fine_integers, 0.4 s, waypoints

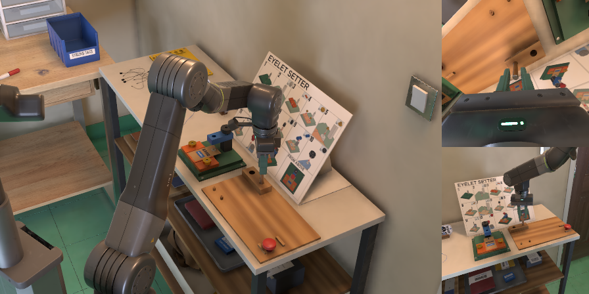R 624 14 90, 0 0 -100, 76 65 0, 23. Base. Camera -493 -709 1136, 63 50 -59, 62 -79 0
62399,1353,9019,13218,28473,-59,2268,0,0,0

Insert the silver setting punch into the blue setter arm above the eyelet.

62391,1373,9427,13216,28473,-59,0,-11,-11,0
